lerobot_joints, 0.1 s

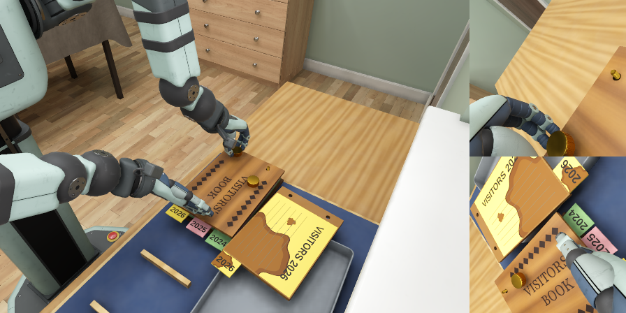R joints 93 7 57 106 7 30 82, 432 179 145, 21 98 -3, 33 -10 -94, 25, tips 46 87 62, 22 121 81, 4 129 85, -14 119 85. L joints 120 -3 0 120 36 3 85, 396 339 69, -1 0 -100, -14 -99 0, 20, tips 14 -25 104, 20 -60 105, 5 -56 104, -8 -33 52. Torso joints 732. Base. Camera 717 -154 595, -40 61 -68, 84 55 1
{"right_j1.pos": 93.1, "right_j2.pos": 6.9, "right_j3.pos": 57.2, "right_j4.pos": 106.3, "right_j5.pos": 6.7, "right_j6.pos": 30.2, "right_j7.pos": 81.5, "right_grip.pos": 31, "right_thumb_x.pos": 46.5, "right_thumb_y.pos": 87.1, "right_thumb_z.pos": 62.0, "right_index_x.pos": 22.1, "right_index_y.pos": 121.4, "right_index_z.pos": 80.7, "right_middle_x.pos": 3.6, "right_middle_y.pos": 128.6, "right_middle_z.pos": 85.0, "right_ring_x.pos": -14.5, "right_ring_y.pos": 119.4, "right_ring_z.pos": 85.0, "left_j1.pos": 120.0, "left_j2.pos": -2.6, "left_j3.pos": 0.2, "left_j4.pos": 120.2, "left_j5.pos": 35.6, "left_j6.pos": 3.2, "left_j7.pos": 85.4, "left_grip.pos": 25, "left_thumb_x.pos": 13.8, "left_thumb_y.pos": -25.4, "left_thumb_z.pos": 103.5, "left_index_x.pos": 19.8, "left_index_y.pos": -60.0, "left_index_z.pos": 104.7, "left_middle_x.pos": 4.8, "left_middle_y.pos": -56.2, "left_middle_z.pos": 104.4, "left_ring_x.pos": -8.0, "left_ring_y.pos": -33.5, "left_ring_z.pos": 51.8, "t1.pos": 731.5, "forward.pos": 0.0, "left.pos": 0.0, "turn_left.pos": 0.0}

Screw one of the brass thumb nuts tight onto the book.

{"right_j1.pos": 92.8, "right_j2.pos": 6.8, "right_j3.pos": 57.0, "right_j4.pos": 106.0, "right_j5.pos": 6.9, "right_j6.pos": 29.8, "right_j7.pos": 81.6, "right_grip.pos": 35, "right_thumb_x.pos": 46.6, "right_thumb_y.pos": 87.1, "right_thumb_z.pos": 62.0, "right_index_x.pos": 22.2, "right_index_y.pos": 122.5, "right_index_z.pos": 79.9, "right_middle_x.pos": -0.4, "right_middle_y.pos": 133.5, "right_middle_z.pos": 78.4, "right_ring_x.pos": -15.2, "right_ring_y.pos": 121.8, "right_ring_z.pos": 81.6, "left_j1.pos": 120.7, "left_j2.pos": -0.8, "left_j3.pos": -4.7, "left_j4.pos": 127.8, "left_j5.pos": 28.2, "left_j6.pos": 26.0, "left_j7.pos": 64.2, "left_grip.pos": 7, "left_thumb_x.pos": 13.6, "left_thumb_y.pos": -34.0, "left_thumb_z.pos": 101.0, "left_index_x.pos": 19.7, "left_index_y.pos": -55.8, "left_index_z.pos": 104.0, "left_middle_x.pos": 5.1, "left_middle_y.pos": -52.1, "left_middle_z.pos": 102.9, "left_ring_x.pos": -8.0, "left_ring_y.pos": -33.5, "left_ring_z.pos": 50.4, "t1.pos": 731.2, "forward.pos": 0.0, "left.pos": 0.0, "turn_left.pos": 0.0}
